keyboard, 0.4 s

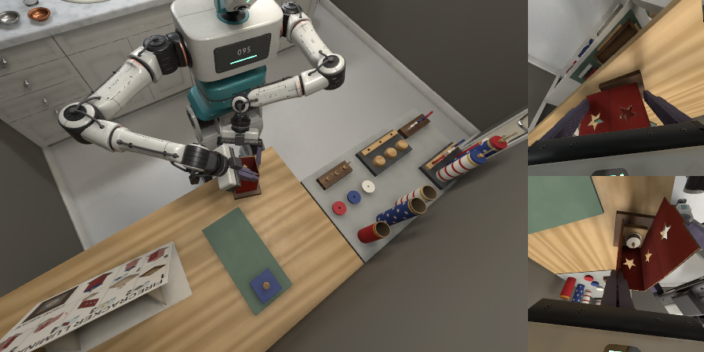R 43 752 336, 62 77 16, -23 -1 97, 2. L -10 842 404, 0 82 -57, 100 -1 0, 128. Base. Camera 1762, 9 91 41, 99 -10 0

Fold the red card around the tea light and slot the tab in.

R> x2 L> d9 r1 s25 k6 q8 x14
